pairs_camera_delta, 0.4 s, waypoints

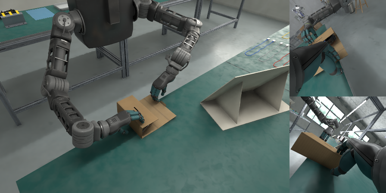R -52 119 833, 50 39 77, 67 -74 -6, 65, tips 15 7 124, 21 87 125, 4 87 125, -12 88 122. L 72 -5 1022, -2 75 66, 79 -39 47, 35, tips 15 -21 125, 21 -71 125, 4 -72 125, -12 -73 121. Base. Camera 1492, 1 -75 -66

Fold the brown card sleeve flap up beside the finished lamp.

R: position x=-2 y=+7 z=+8 rotation rx=-0.2 ry=-1.0 rz=+1.4 grip=-15 thumb thumb_x=+0 thumb_y=+0 thumb_z=+0 index index_x=+0 index_y=+0 index_z=+0 middle middle_x=+0 middle_y=-16 middle_z=-2 ring ring_x=+0 ring_y=+0 ring_z=+0 | L: position x=+11 y=+17 z=-17 rotation rx=-0.6 ry=-0.6 rz=+0.6 grip=-17 thumb thumb_x=+1 thumb_y=-14 thumb_z=-3 index index_x=+0 index_y=+9 index_z=-1 middle middle_x=+0 middle_y=+6 middle_z=-1 ring ring_x=+0 ring_y=+2 ring_z=+0 | base forward=+0 left=+0 turn_left=+0.0
